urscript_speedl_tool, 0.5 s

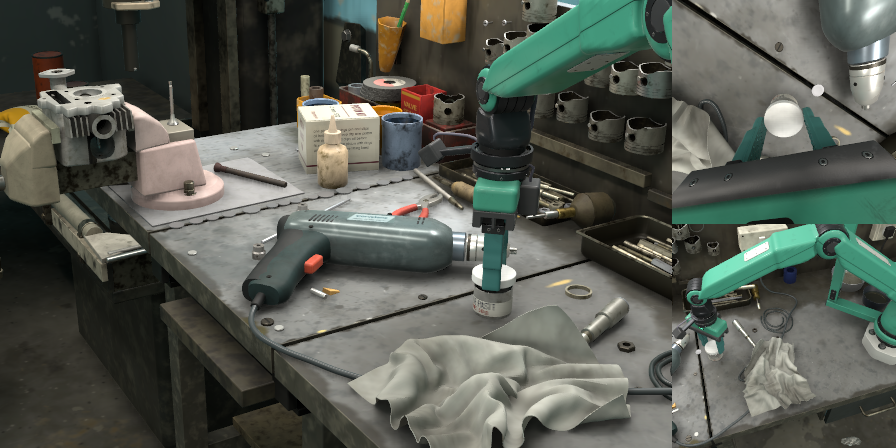R 187 506 1093, 0 100 0, 25 0 97, 51. Camera 561, 0 38 93, 100 0 0

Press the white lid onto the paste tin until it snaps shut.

speedl(in_tool([0.001, -0.001, 0.030, 0.00, 0.00, 0.00]), a=5)
rq_move(159)
